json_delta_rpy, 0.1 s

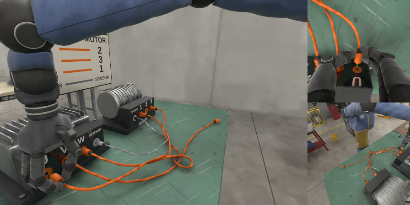R 759 243 80, 0 0 -100, -31 95 0, 12, tips 0 -19 176, 15 13 177, -15 17 178. Base. Camera 360 298 389, 67 -68 -30, -71 -70 1

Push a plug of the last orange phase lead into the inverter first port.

{"arm": {"position": {"x": 1.4, "y": 1.5, "z": 0.6}, "rotation": {"roll": 0.2, "pitch": 0.2, "yaw": 0.8}, "grip": 0.00}}
